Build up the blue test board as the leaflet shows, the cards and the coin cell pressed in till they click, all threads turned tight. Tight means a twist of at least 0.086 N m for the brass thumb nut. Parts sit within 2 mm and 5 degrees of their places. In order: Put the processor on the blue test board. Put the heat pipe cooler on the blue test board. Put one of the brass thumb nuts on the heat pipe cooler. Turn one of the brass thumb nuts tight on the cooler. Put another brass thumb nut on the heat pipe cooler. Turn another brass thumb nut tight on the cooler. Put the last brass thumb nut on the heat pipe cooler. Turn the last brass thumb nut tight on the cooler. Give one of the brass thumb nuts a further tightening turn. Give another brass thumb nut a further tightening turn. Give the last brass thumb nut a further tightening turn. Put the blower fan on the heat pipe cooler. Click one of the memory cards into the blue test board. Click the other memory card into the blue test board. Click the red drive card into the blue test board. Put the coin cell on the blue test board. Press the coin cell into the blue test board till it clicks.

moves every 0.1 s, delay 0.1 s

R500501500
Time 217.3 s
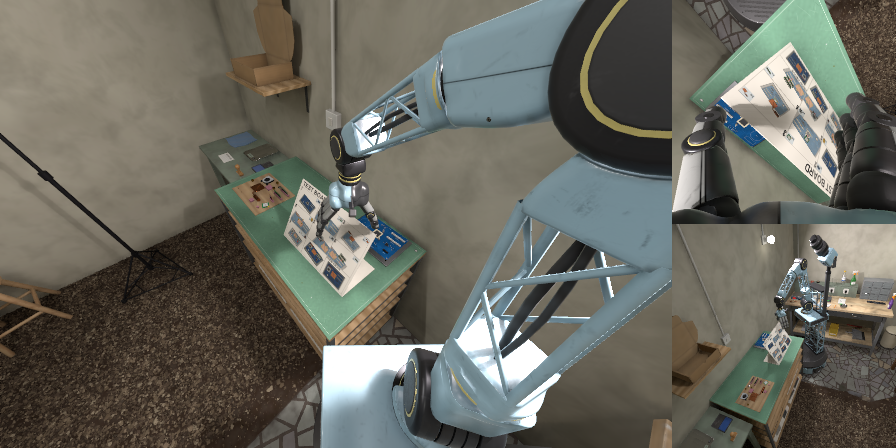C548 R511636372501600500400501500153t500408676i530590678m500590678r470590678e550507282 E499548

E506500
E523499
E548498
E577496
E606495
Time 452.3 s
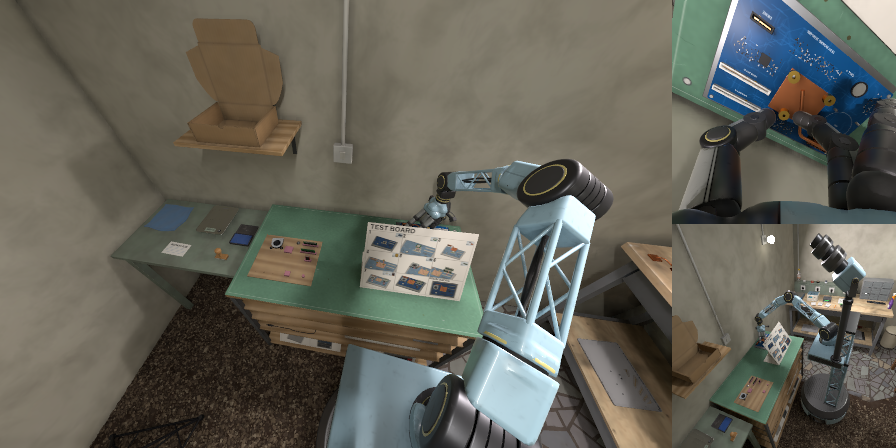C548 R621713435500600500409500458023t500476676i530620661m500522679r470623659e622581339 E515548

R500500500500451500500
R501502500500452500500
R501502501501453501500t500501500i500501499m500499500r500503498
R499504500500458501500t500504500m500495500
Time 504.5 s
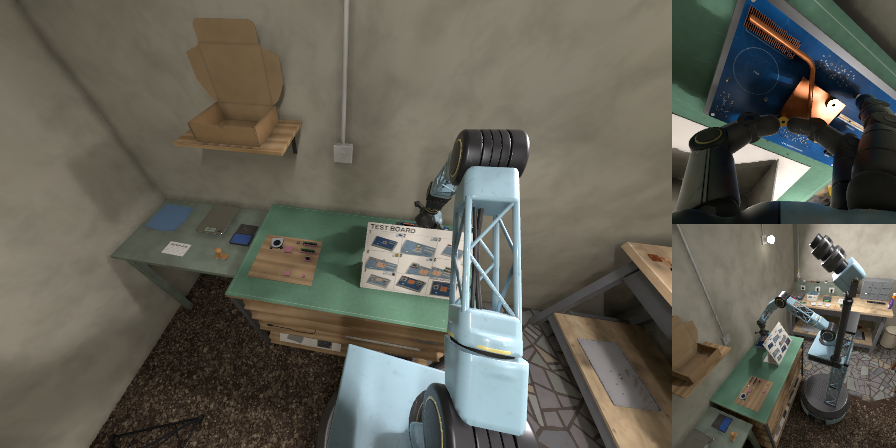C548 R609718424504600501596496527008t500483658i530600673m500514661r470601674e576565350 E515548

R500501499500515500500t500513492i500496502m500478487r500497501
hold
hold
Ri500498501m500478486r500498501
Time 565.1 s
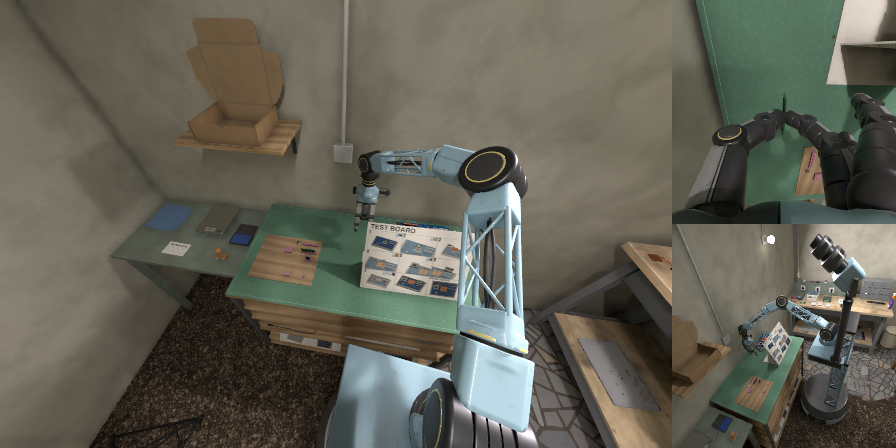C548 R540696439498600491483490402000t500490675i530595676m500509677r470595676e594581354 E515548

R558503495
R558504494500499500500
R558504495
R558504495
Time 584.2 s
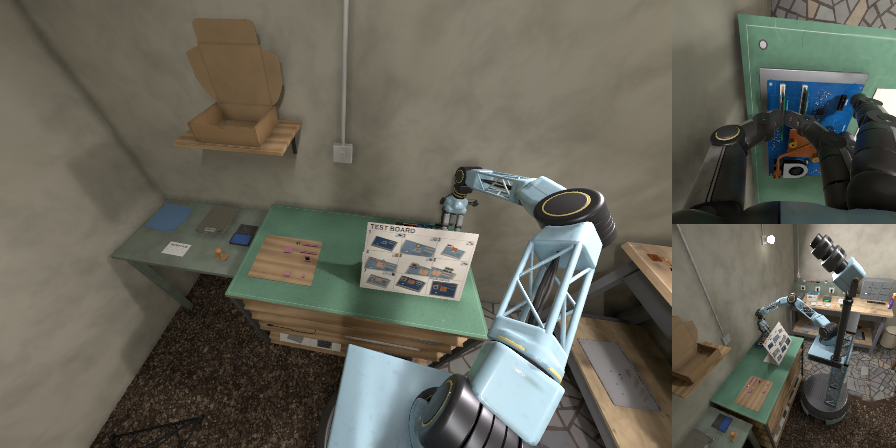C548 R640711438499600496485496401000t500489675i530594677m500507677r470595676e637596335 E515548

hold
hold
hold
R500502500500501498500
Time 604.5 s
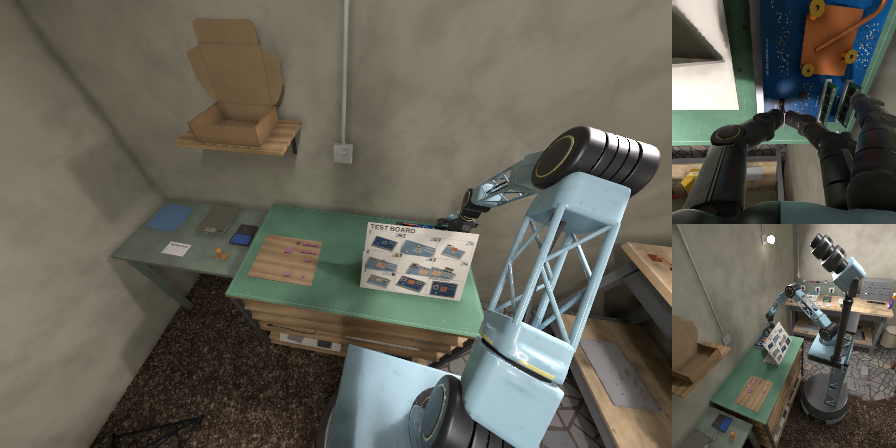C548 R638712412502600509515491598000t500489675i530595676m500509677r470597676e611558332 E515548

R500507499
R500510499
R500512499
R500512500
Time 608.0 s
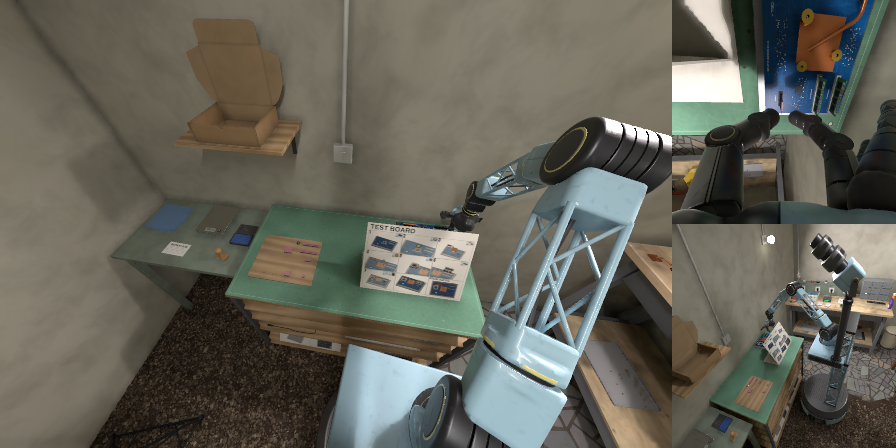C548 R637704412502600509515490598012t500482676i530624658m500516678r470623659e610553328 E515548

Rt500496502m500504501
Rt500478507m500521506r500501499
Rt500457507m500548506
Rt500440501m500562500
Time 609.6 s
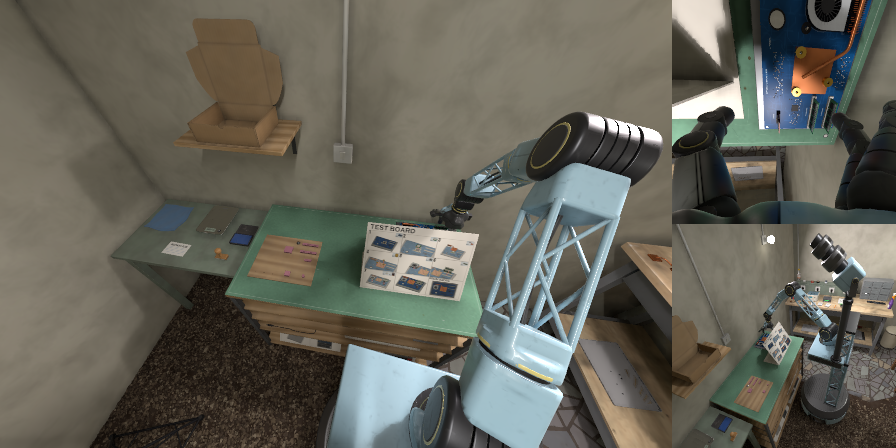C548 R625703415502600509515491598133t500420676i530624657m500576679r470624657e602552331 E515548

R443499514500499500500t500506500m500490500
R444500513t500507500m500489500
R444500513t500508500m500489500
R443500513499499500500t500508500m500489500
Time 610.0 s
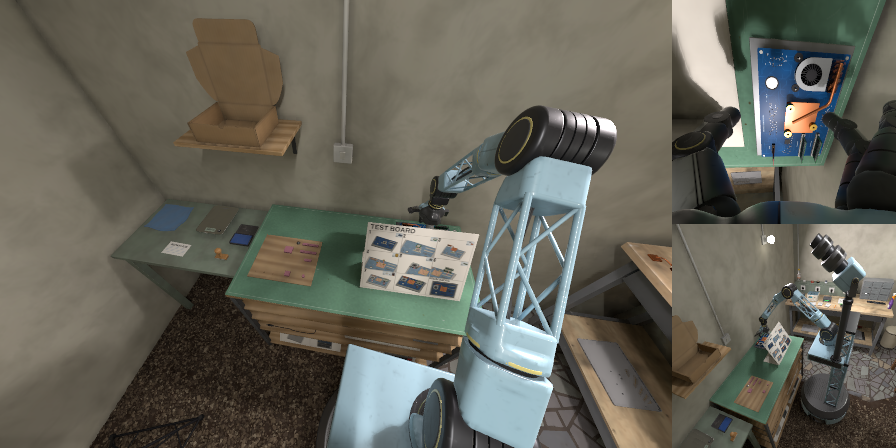C548 R602703421502600509514491599112t500428676i530624657m500563678r470624657e589551336 E515548

R443500514t500508500m500489500
R443501513499498501500t500508500m500489498
R444501513t500509500m500489493
R444500513t500509500m500489488
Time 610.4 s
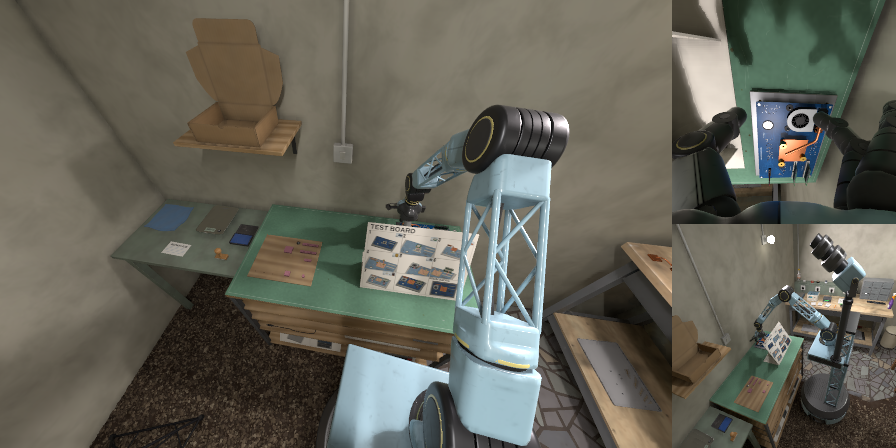C548 R580703426502600507513492599089t500437676i530624657m500549678r470624657e576552341 E515548

R443501512500499500500t500510500m500490485
R443501511t500509499m500490489
R443501511500499500500t500509495m500490494
R443501511500499500500t500510490m500490498
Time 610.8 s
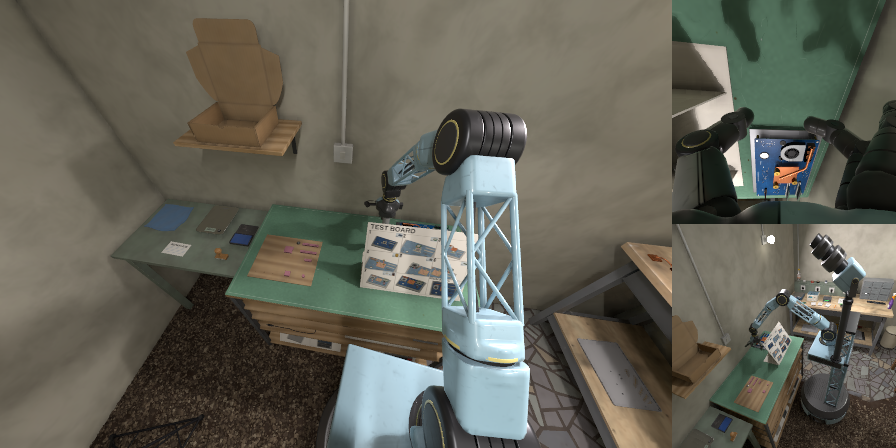C548 R557704431501600507511493599064t500448676i530624657m500534662r470624657e563554344 E515548

R443502510500498500500t500511487m500495500
R443502509t500510486m500495500
R443502508499498501500t500510491m500496500
R442501507t500508495e473514506
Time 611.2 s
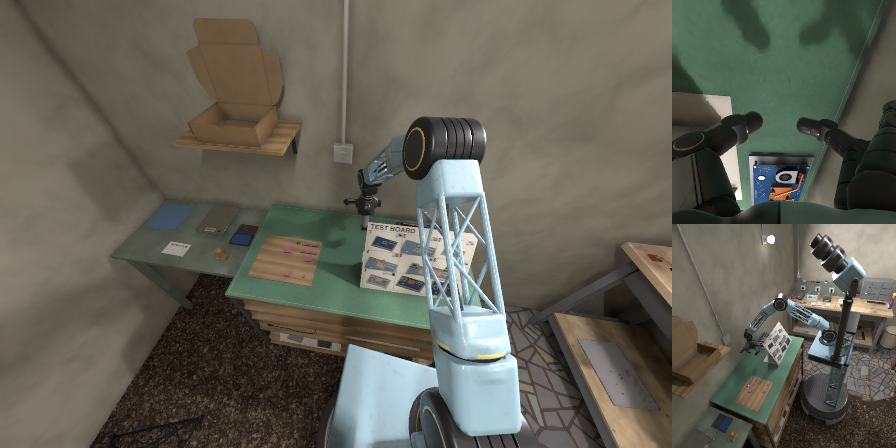C548 R534704436502600507509493599041t500462663i530624657m500526660r470624657e550558347 E515548

R442503506t500507499e472515505
R442503505500499500500t500506500e470514503
R442503502500498500500t500506501
R443504500500498500500t500504499i500499501m500495498r500499501
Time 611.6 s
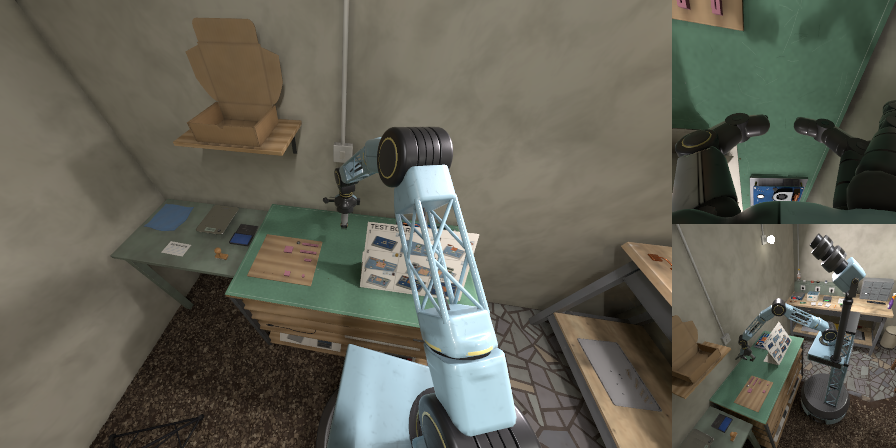C548 R510705439501600505508494600029t500471657i530624657m500523660r470624657e538564349 E515548

R443504498500498500500t500500501i500501500m500500501r500501500
R443505496500498500500t500499500m500499500
R443506494500498501500t500501501m500502501
R445508488499498501500t500502500
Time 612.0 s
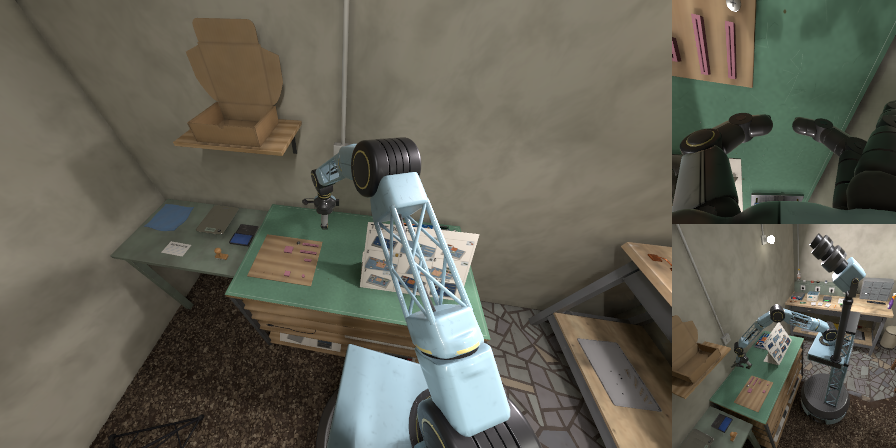C548 R487707439501600505505495600024t500474658i530625656m500521660r470625657e525570350 E515548

R446509484499498500500
R448513478499498500500
R453516474500497500500
R466519474
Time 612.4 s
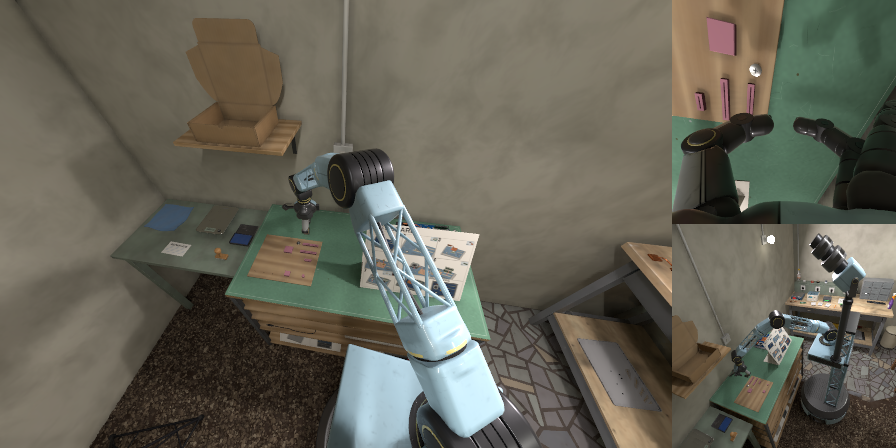C548 R465711433501600503503497600024t500475658i530624658m500522660r470624658e512576348 E515548

R479519477500498501500
R489517484499499501500
R495515489
R497513494
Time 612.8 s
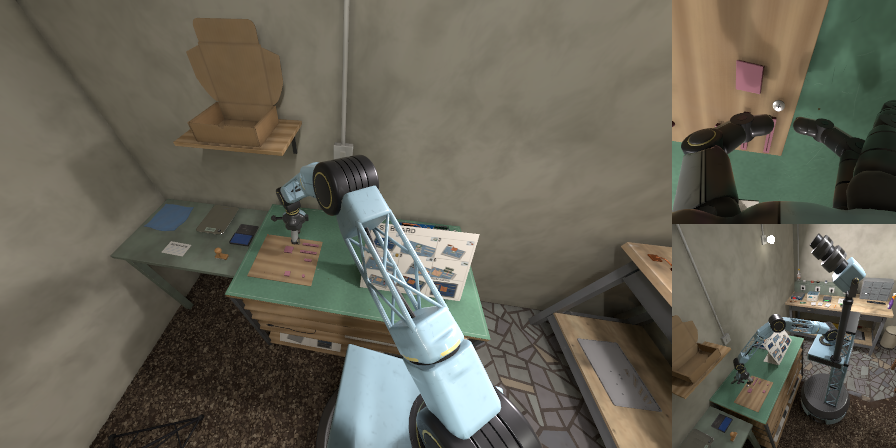C548 R455718424500600503500497600024t500475658i530624658m500522660r470624658e505579346 E515548

R499510497
R501505500
R501502500
hold
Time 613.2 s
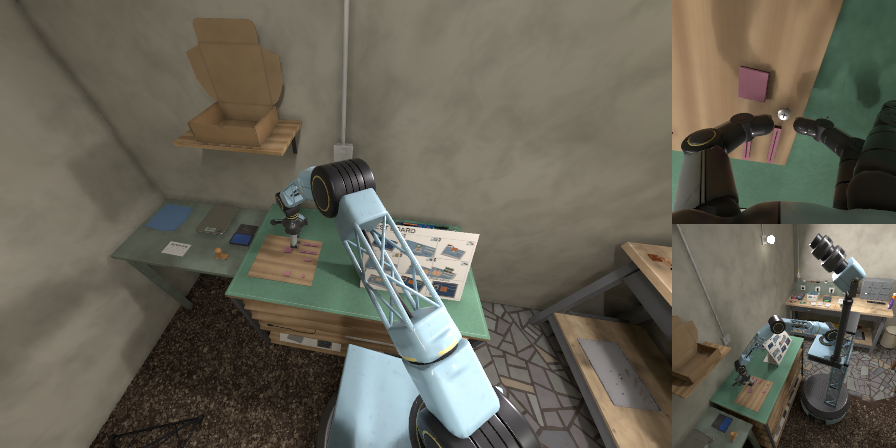C548 R454722422500600502500498600024t500475658i530624658m500522660r470624658e504581347 E515548

hold
hold
R501502500
R502505501
R503510501
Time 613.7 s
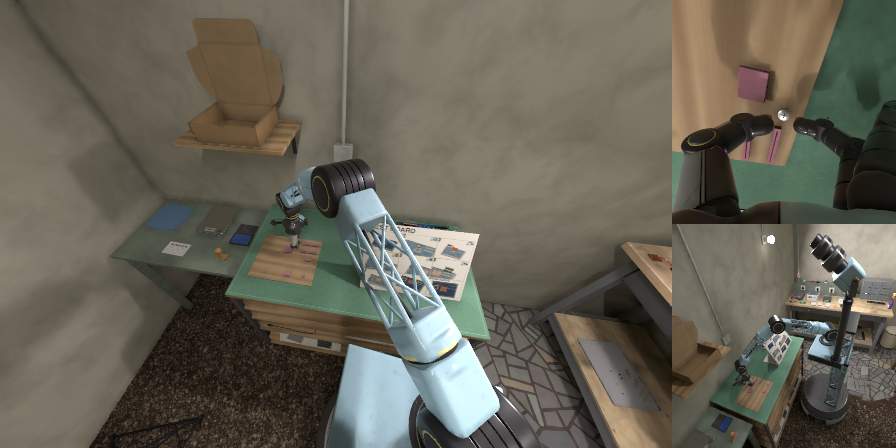C548 R454723422500600502500498600024t500475658i530624658m500522660r470624658e504581347 E515548

R503512501
R502511500
R501508500
R500506500
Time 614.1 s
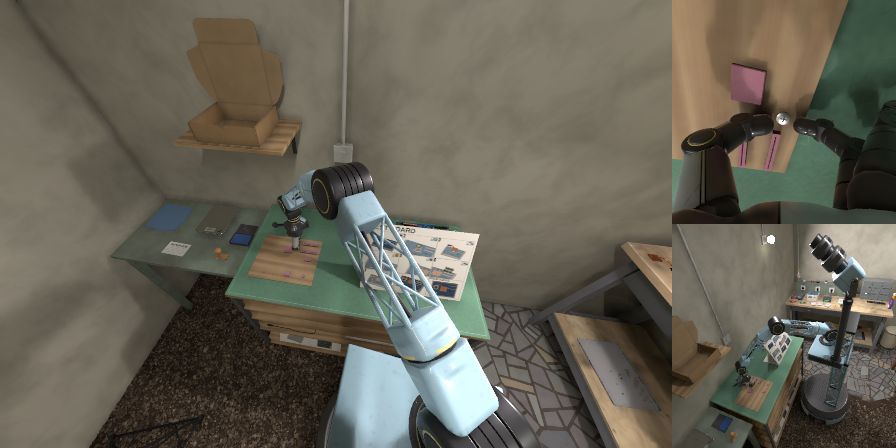C548 R455728423500600502500498600024t500475658i530624658m500522660r470624658e504584348 E515548

R500504500
R500502500
Rt500501500m500498500
Rt500504500m500495500
hold
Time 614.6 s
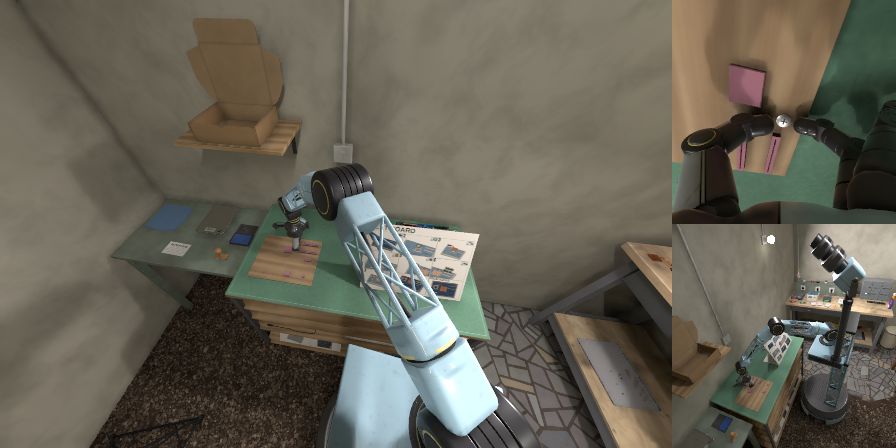C548 R455729423500600502500498600023t500476657i530624658m500522660r470624658e504585349 E515548

Rt500504501m500495500
Rt500503501m500495500
Rt500503501m500495500
Rt500499500m500499500
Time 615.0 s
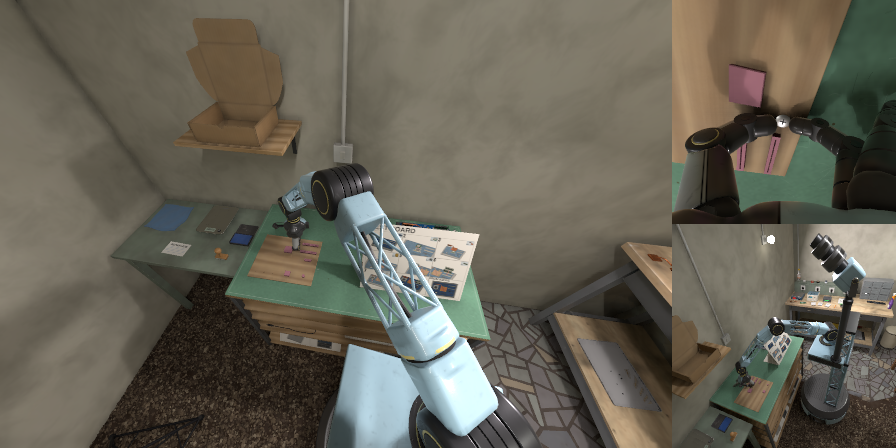C548 R455729423500600502500498600013t500480658i530624658m500515660r470624658e504585349 E515548

Rt500500499i500499500m500497498r500499500
Rt500502498i500495504m500496497r500496504
Rt500502499i500493506r500493506
Rt500503499i500494504m500495498r500494505
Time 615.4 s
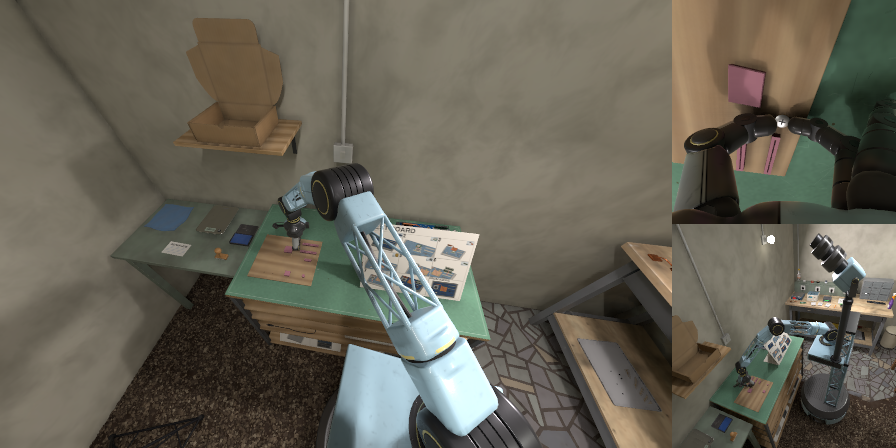C548 R455729423500600502500498600013t500479657i530618663m500515660r470620662e504585349 E515548

R500500500i500496503r500494505
R500498500r500495504
R500496500
R500493500i500501499
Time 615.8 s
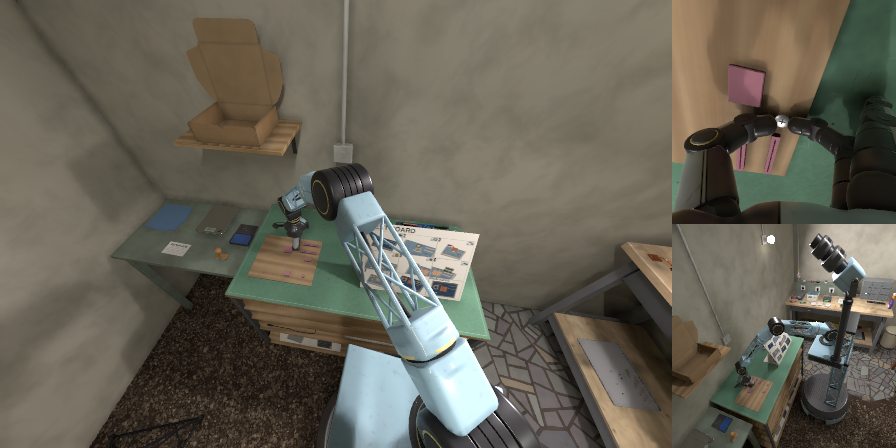C548 R455728423500600502500498600013t500479657i530610669m500515660r470613667e504585348 E515548

R501491500
R501490500
R501491500
R500491500
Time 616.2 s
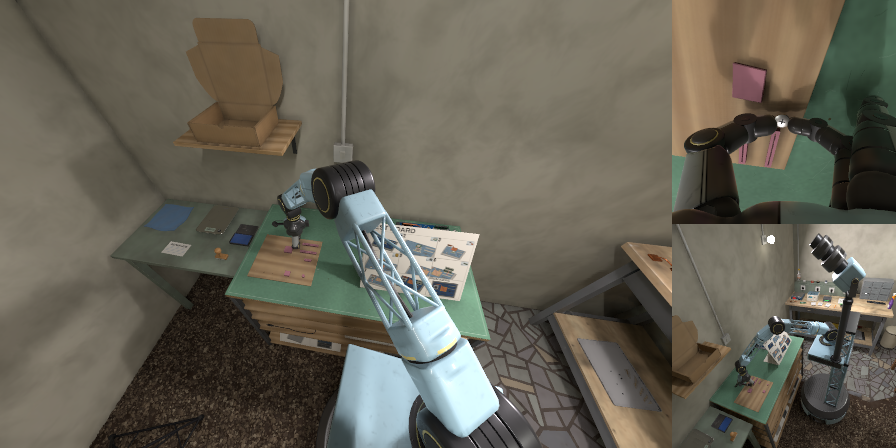C548 R455725423500600503500497600013t500479657i530607671m500515660r470611668e504583348 E515548

R500494500
hold
hold
hold
R500499499
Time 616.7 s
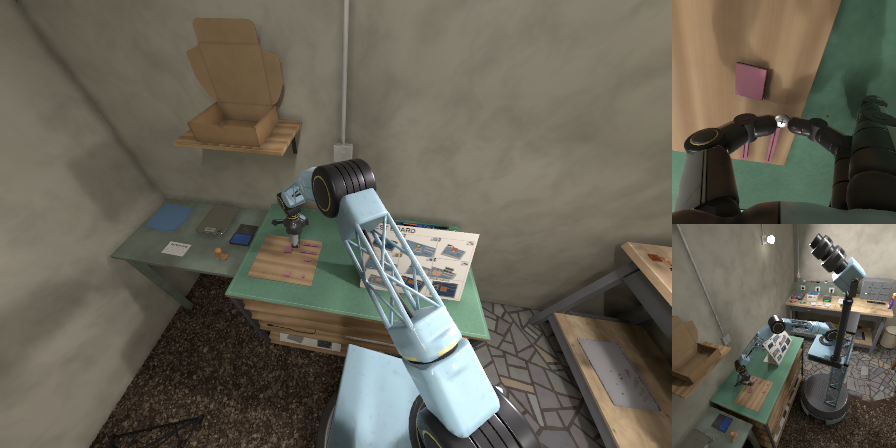C548 R455723423500600503500497600013t500479657i530607671m500515660r470611668e505581347 E515548

hold
hold
hold
R502495504
R505489508
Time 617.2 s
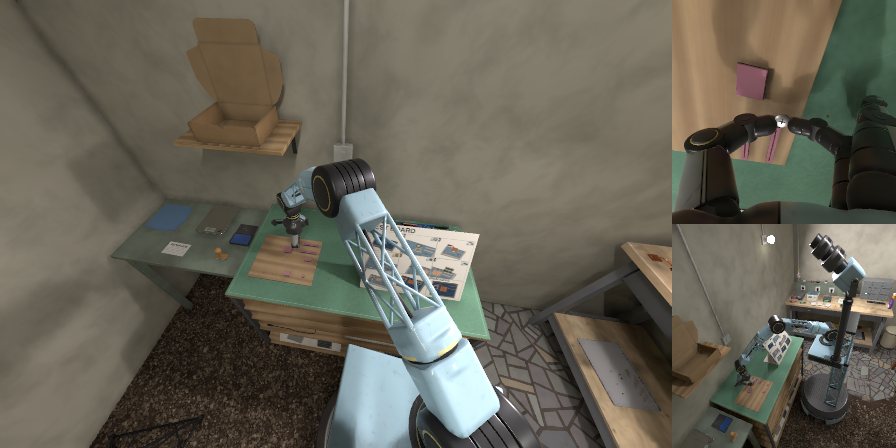C548 R455723423500600503500497600013t500479657i530607671m500515660r470611668e505581347 E515548

R512486515
R520487520
R534489524
R547491524
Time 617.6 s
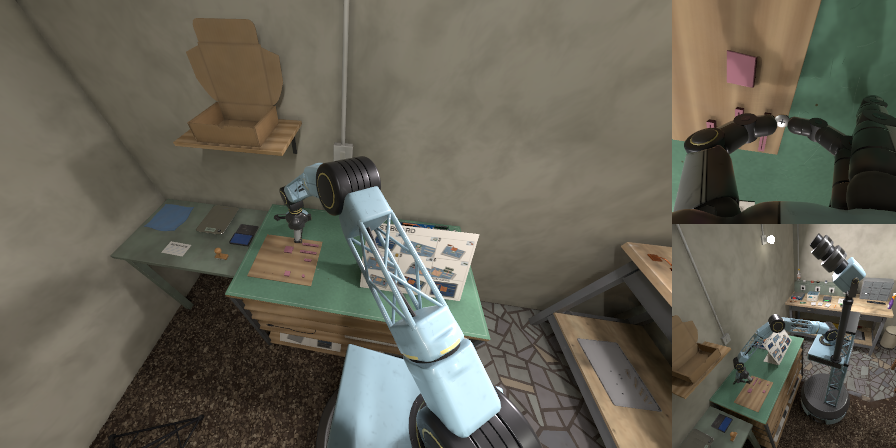C548 R459718428500600503500497600012t500479657i530607671m500515660r470611668e508580348 E515548

R556493518
R558494512
R559495506
R560497502
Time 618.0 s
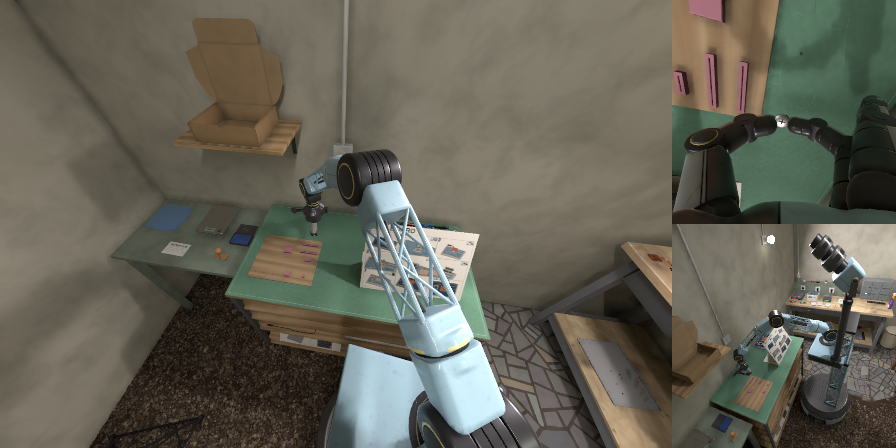C548 R479716435500600503500497600012t500479657i530607671m500515660r470611668e520576351 E515548

R560498498
R560498496e537484500
R560499494e537485499
R560499493e536486498
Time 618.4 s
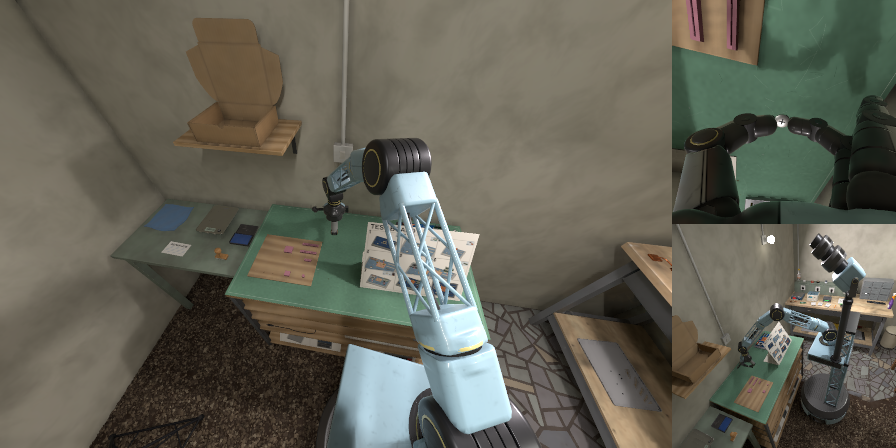C548 R503715435500600503500497600012t500479657i530607671m500515660r470611668e535570352 E515548

R559500491e535487497
R559500491
R560501490
R560501490
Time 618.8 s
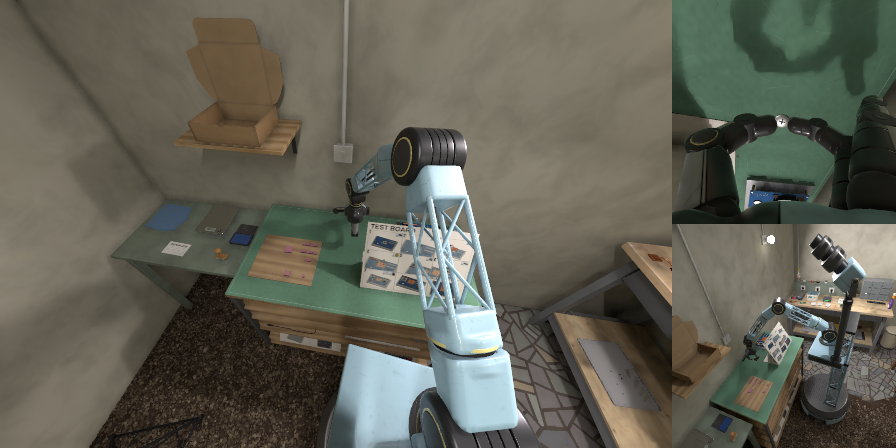C548 R527714432500600503500497600012t500479657i530607671m500515660r470611668e549564351 E515548

R559500488500498500500
R559501488500495500500
R559502488500488499500
R558503488499482499500
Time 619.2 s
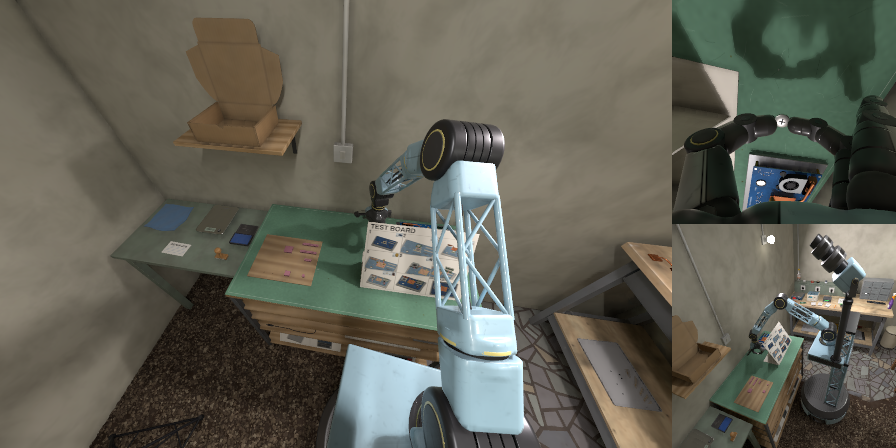C548 R551715427500600503497497600012t500479657i530607671m500515660r470611668e564560349 E515548

R557503488499475500500
R556503488499469500500
R555504488500463500500
R550505490500461500500
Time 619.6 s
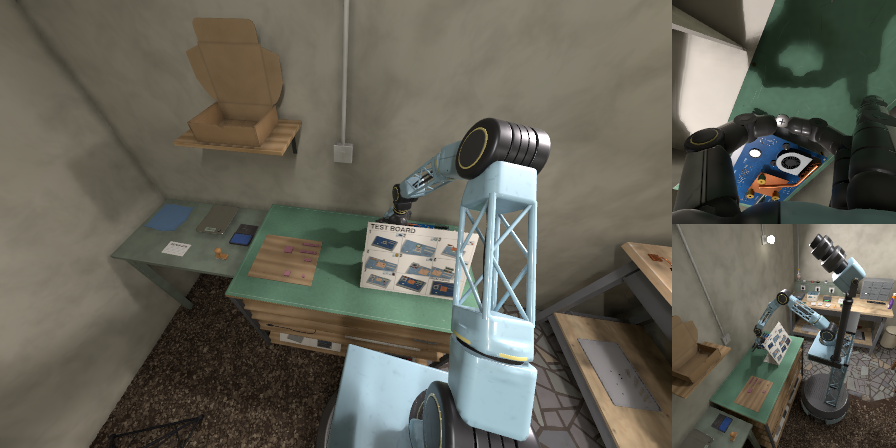C548 R574716422500600502464498593012t500479657i530607671m500515660r470611668e582560345 E515548

R542505492500464500500
R532505494500470500500
R522505495500478500500
R515505497500484500500
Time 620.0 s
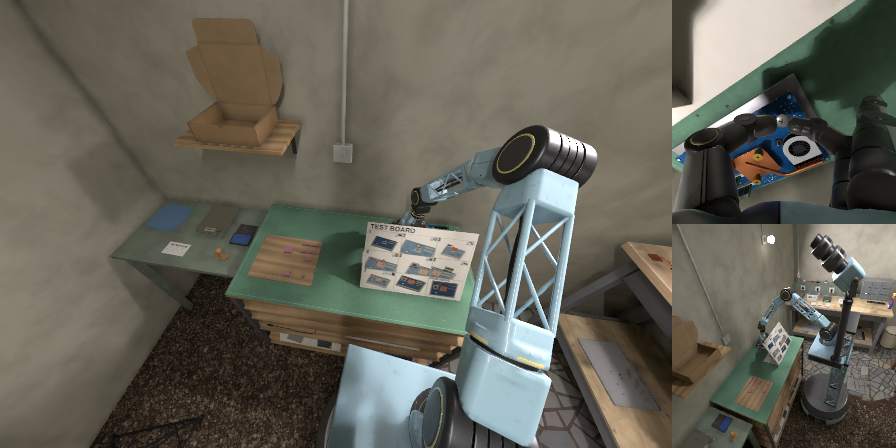C548 R591718418499600501424498565012t500479657i530607671m500515660r470611668e600563341 E515548

R510505498500489500500
R506504499500492499500
R504503499500496499500
hold
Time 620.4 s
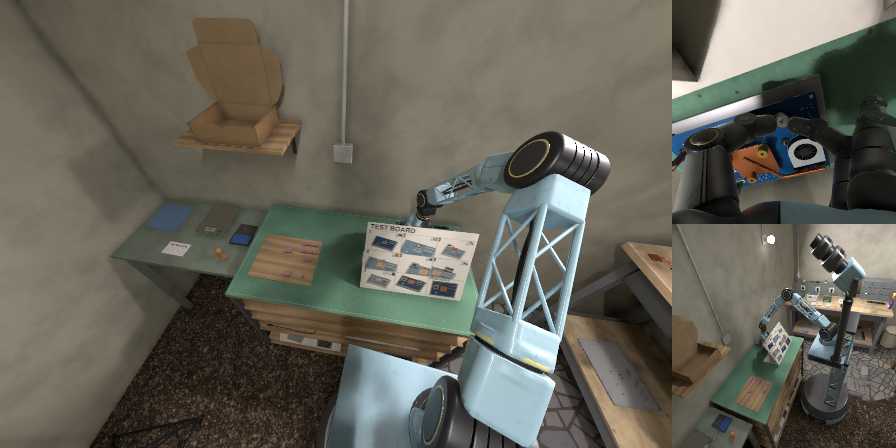C548 R596720417499600501413499550012t500479657i530607671m500515660r470611668e606565340 E515548

R501500500501500500500
R500500500
hold
hold
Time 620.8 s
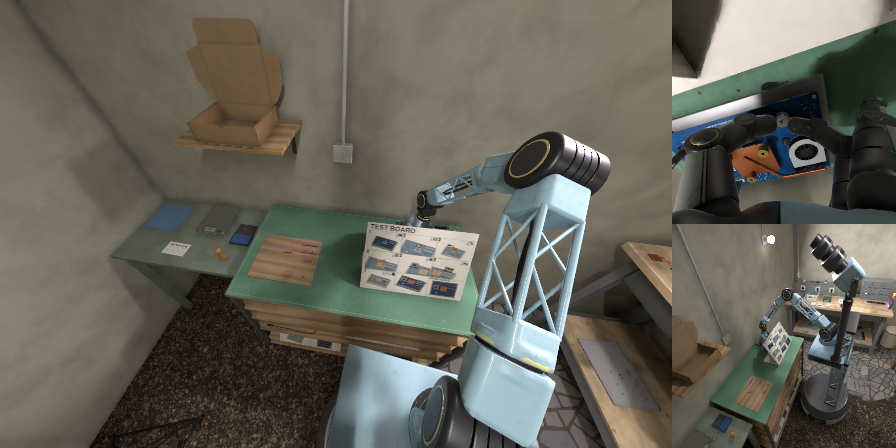C548 R597720417499600502413499548012t500479657i530607671m500515660r470611668e606565340 E515548

R500501501499499500500
R501502502
R501503502
R501503501
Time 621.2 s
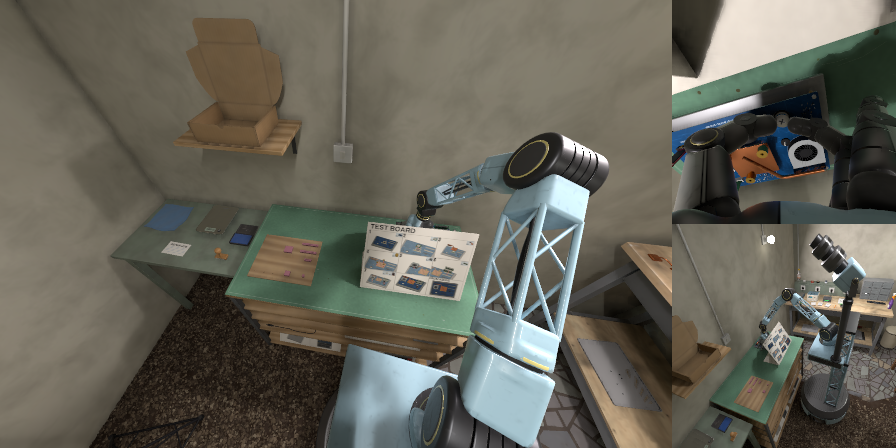C548 R597721417499600501412499548012t500479657i530607671m500515660r470611668e606566340 E515548

hold
hold
hold
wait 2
R500501500
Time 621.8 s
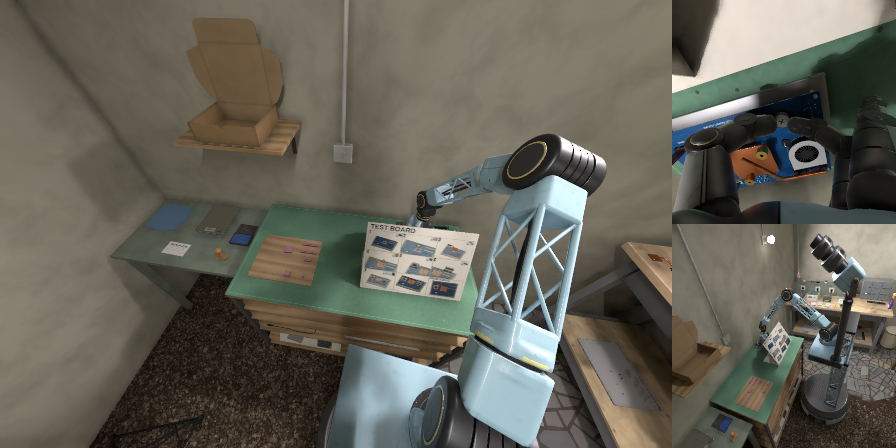C548 R597722418499600501412499548012t500479657i530607671m500515660r470611668e606567341 E515548

R500502500
R500502500
R500501500i500503498m500497499r500499500
Rt500501500i500501499m500499500r500499500
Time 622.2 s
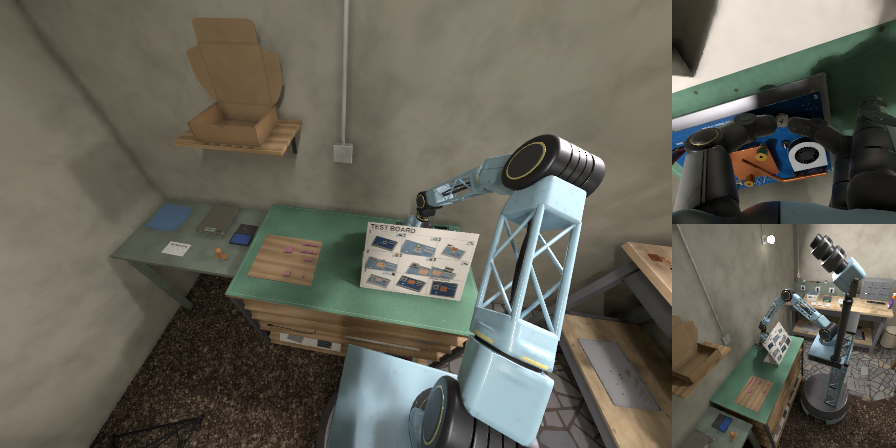C548 R597722418499600501412499548012t500479657i530607671m500515660r470611668e606567341 E515548

Rt500499500i500501500m500501500r500501499
hold
Rt500498500
R500500500t500497500i500507495m500505500r500510493
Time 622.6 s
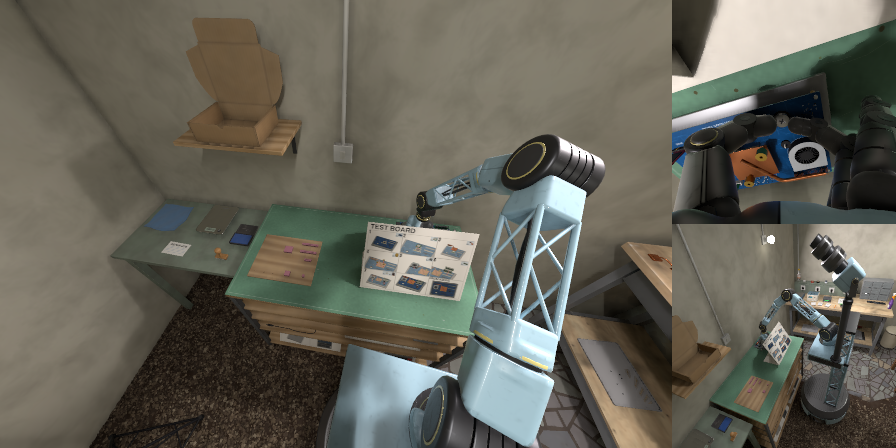C548 R597722418499600501412499548014t500479658i530607671m500515660r470606671e606567341 E515548

Rt500499500i500512491r500509494
Ri500513490r500514489
Rt500501500i500510492
Ri500507494r500507494
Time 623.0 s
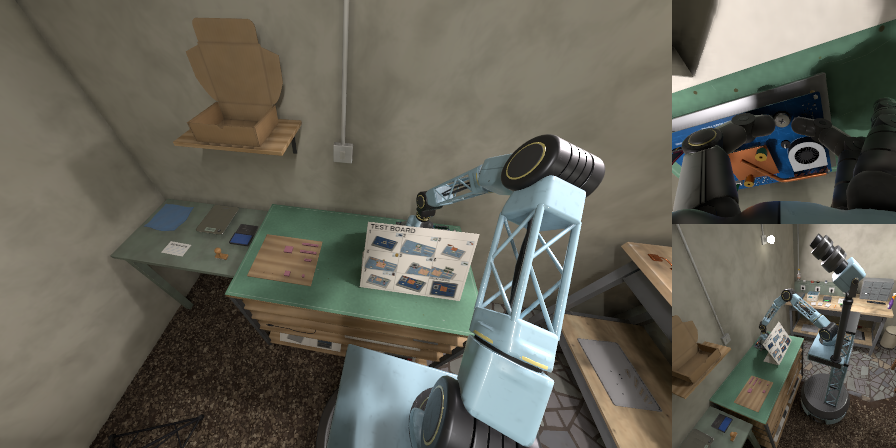C548 R597723418499600501412499548020t500477657i530619662m500520660r470617663e606567341 E515548

Rr500505495
R500499500r500504497
R500498500i500501499
R500496500
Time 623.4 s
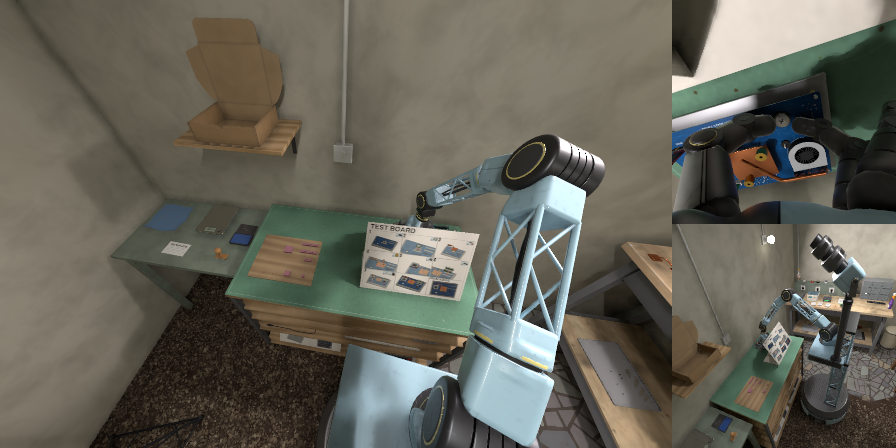C548 R597722418499600501412499548019t500478658i530624658m500520660r470624657e606567341 E515548

R500496500
R500495500
R500495499
hold
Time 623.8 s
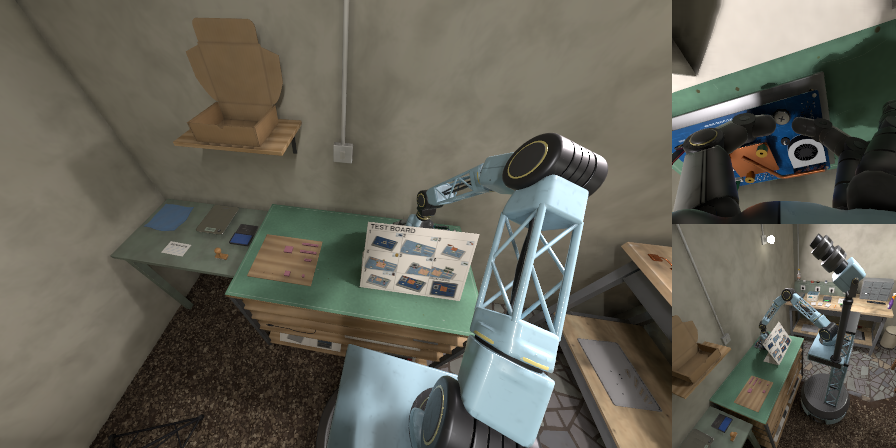C548 R597721418499600501412499548019t500478658i530624657m500520660r470625657e606566340 E515548

hold
hold
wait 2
R501500500500500501500t500503500m500497500
R501499500t500505500m500495500
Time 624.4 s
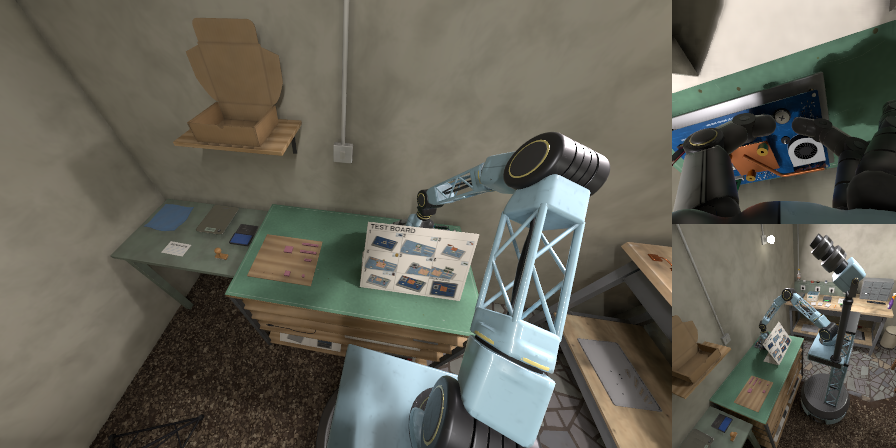C548 R597720417499600501412499548019t500478658i530624657m500520660r470625657e606565340 E515548

R502499499500500501500m500495500
R500500499t500504500m500495500
Rt500503500m500495500
R499502500t500503500m500495500
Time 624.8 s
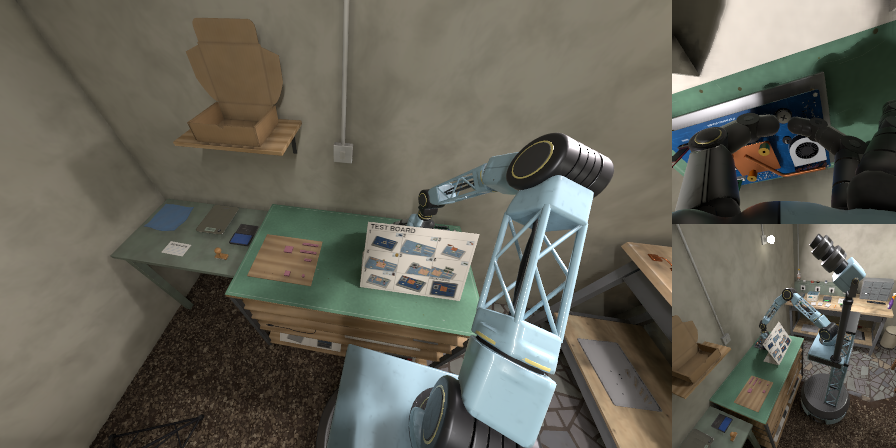C548 R597720417498600501412498548008t500483658i530624657m500514660r470625657e607566340 E515548

R500502500t500504500m500495500
R500503500t500504500m500495500
R500504500t500504500
R500505500t500504500
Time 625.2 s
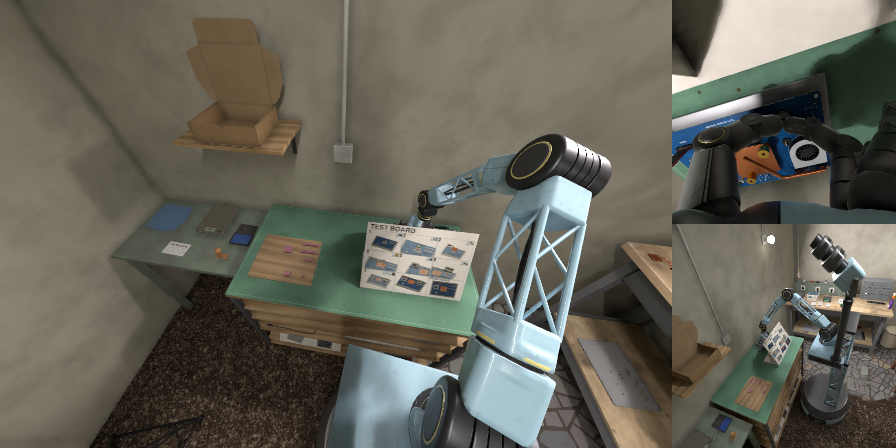C548 R597721417498600501412498548000t500486658i530624657m500508660r470625657e607566340 E515548

R500506500t500500499
R500507500t500502499i500498502m500496498r500498502
R500509500t500504498i500493506m500492496r500495505
R500511500t500506497i500493506m500490495r500492506
